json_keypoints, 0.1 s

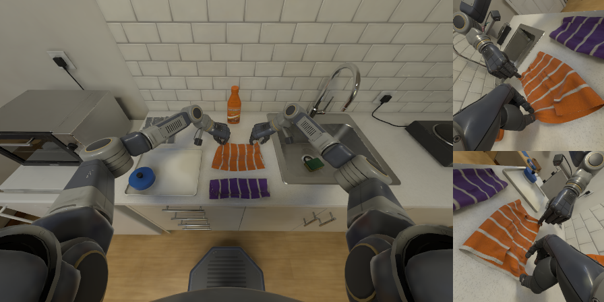R 623 -159 957, 20 0 -98, 0 100 0, 21, tips 12 22 124, 18 72 126, 6 44 74, -10 40 66, -22 39 60. L 620 21 963, 24 0 -97, 1 100 0, 0, tips 15 -40 125, 18 -55 127, 7 -45 63, -10 -43 56, -22 -42 51. Base. Head 0 52. Camera 111 -1 1540, 62 0 -79, 0 -100 0
{"right": {"points": [599.4, -159.2, 1074.2, 622.9, -179.2, 956.5, 623.1, -138.6, 956.7], "thumb": [12.4, 22.2, 124.1], "index": [18.3, 71.7, 125.7], "middle": [6.0, 43.7, 74.4], "ring": [-10.1, 40.4, 66.0], "little": [-21.6, 38.7, 59.9]}, "left": {"points": [590.6, 20.9, 1079.7, 619.9, 30.9, 963.3, 619.7, 10.9, 963.2], "thumb": [14.7, -40.1, 124.9], "index": [18.1, -54.7, 126.6], "middle": [6.7, -44.9, 62.7], "ring": [-10.1, -42.6, 55.8], "little": [-21.8, -41.8, 51.0]}, "base": [0.0, 0.0, 0.000], "head": [-0.001, 0.900]}

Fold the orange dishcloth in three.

{"right": {"points": [605.7, -158.7, 1071.7, 627.1, -178.9, 953.5, 627.3, -137.6, 953.7], "thumb": [14.2, 22.0, 124.1], "index": [16.3, 71.7, 125.7], "middle": [6.0, 43.7, 74.5], "ring": [-10.2, 40.4, 66.1], "little": [-21.3, 38.8, 60.0]}, "left": {"points": [590.6, 20.8, 1079.6, 619.9, 31.2, 963.3, 619.7, 10.6, 963.2], "thumb": [16.7, -56.0, 119.1], "index": [19.6, -37.1, 119.4], "middle": [6.7, -44.6, 63.3], "ring": [-10.0, -42.6, 55.7], "little": [-21.1, -40.9, 51.6]}, "base": [0.1, 0.2, 0.000]}
